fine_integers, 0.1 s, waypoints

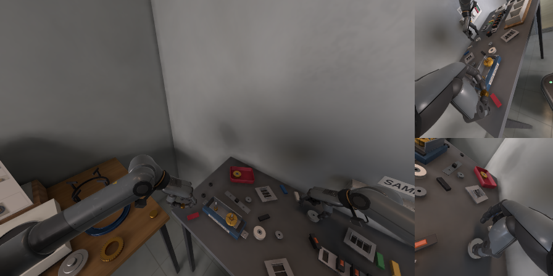R 536 -355 56, 2 -1 -100, 73 68 1, 33, tips 17 12 124, 27 80 125, 6 44 75, -13 41 66. L 419 157 122, 0 -1 -100, -33 95 -1, 4, tips 17 -31 107, 25 -58 109, 6 -45 65, -13 -42 58. Base. Camera 138 17 619, 83 15 -54, 18 -98 0
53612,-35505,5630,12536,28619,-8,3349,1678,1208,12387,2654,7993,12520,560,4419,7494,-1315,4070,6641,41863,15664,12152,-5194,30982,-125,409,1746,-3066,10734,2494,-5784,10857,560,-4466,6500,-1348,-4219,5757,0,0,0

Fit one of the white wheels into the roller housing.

54111,-38257,3664,12828,28567,-61,3356,1689,1157,12387,2609,8015,12520,560,4373,7447,-1336,4087,6583,41862,15574,12171,-5126,31034,-184,93,1847,-3468,10629,2495,-5306,10586,560,-4468,6490,-1324,-4127,5839,-1,0,-8
